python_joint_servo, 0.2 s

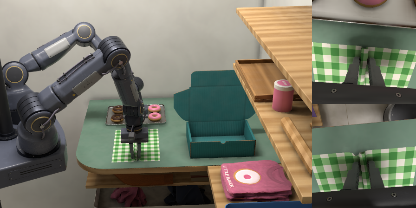R joints -2 55 0 106 -46 28 -20, 442 -156 13, 0 0 -100, -91 42 0, 17. L joints -7 70 12 78 -45 47 -68, 531 35 13, 0 0 -100, 91 -42 0, 17. Torso joints 577. Base. Camera -147 -1585 1000, 39 81 -44, 90 -44 -2
right.servo_j([-0.034, 0.959, -0.004, 1.844, -0.811, 0.481, -0.353])
right.gripper.move(0.017)
left.servo_j([-0.129, 1.220, 0.210, 1.360, -0.781, 0.815, -1.180])
left.gripper.move(0.017)
torso.move(0.577)
base.move(0.000, 0.000, 0.000)

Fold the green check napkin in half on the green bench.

right.servo_j([-0.034, 0.962, -0.007, 1.846, -0.812, 0.477, -0.350])
right.gripper.move(0.016)
left.servo_j([-0.128, 1.222, 0.209, 1.360, -0.782, 0.813, -1.180])
left.gripper.move(0.015)
